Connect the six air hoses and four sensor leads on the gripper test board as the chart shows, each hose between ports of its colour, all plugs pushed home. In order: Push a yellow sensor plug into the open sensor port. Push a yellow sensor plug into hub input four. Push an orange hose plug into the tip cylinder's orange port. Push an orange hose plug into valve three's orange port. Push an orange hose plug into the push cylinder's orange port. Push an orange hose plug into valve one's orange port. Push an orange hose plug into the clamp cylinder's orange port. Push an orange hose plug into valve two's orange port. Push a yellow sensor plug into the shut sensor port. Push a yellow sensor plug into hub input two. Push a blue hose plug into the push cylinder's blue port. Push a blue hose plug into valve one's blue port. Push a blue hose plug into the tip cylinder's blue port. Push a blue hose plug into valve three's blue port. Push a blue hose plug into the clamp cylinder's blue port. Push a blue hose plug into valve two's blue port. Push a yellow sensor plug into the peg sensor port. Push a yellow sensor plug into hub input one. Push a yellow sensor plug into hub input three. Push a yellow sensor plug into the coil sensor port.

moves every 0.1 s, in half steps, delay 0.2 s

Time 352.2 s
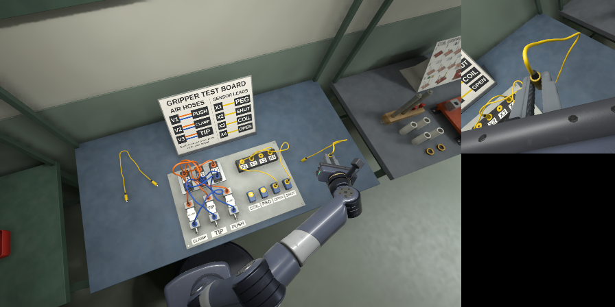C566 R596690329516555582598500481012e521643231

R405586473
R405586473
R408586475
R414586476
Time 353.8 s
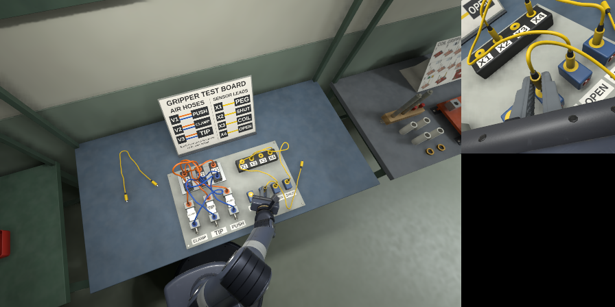C566 R550751316515556581598500482012e516644238

R498502502
R498506502
R498508502
R498510502
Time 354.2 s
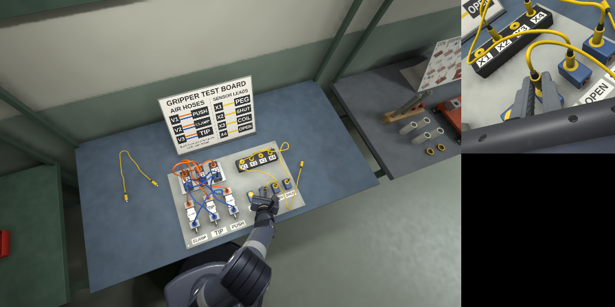C566 R550751316515556581598500482012e516644238

R498510502
R500510500
R500510498
R500510498
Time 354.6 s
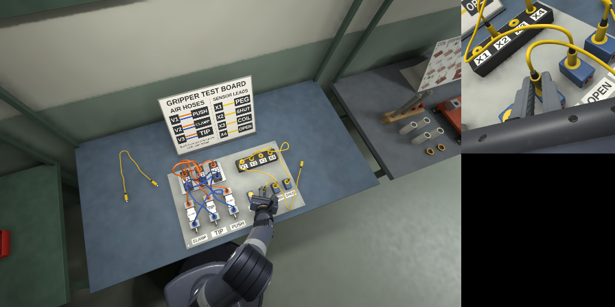C566 R549753317515556581598500482012e517645241

R500510500
hold
hold
R498512500
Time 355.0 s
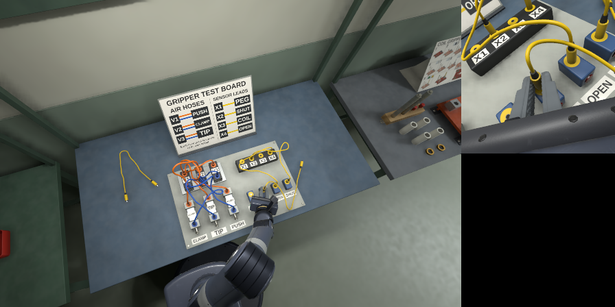C566 R550754317515555582598500482012e518646242

R498516500
R498520500
R498522500
R498518500
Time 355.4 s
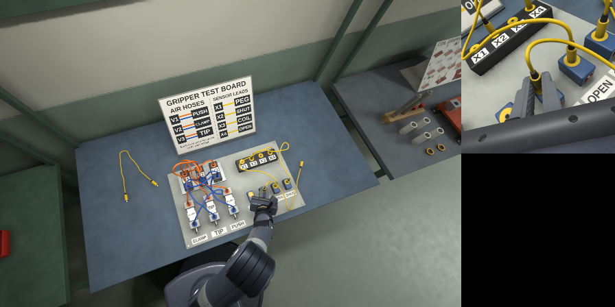C566 R550755317515555582598500482012e519646242

hold
hold
R498510500
R498504502496500501512
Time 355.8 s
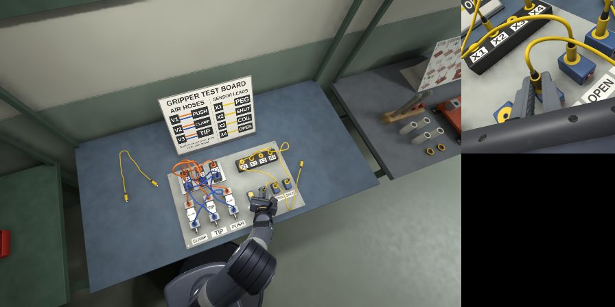C566 R550756317516554583598500482012e520647243

R498504502496500501500
hold
hold
R500498498
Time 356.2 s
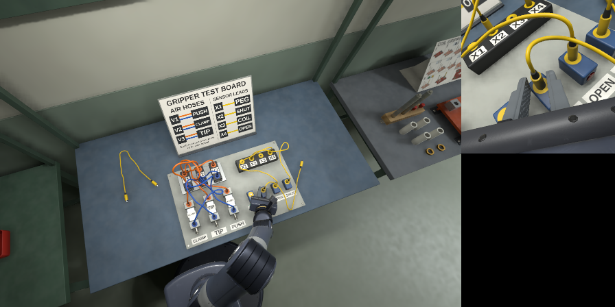C566 R549757317515556582598500482024e519647243

hold
hold
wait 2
R497486482
R492472461
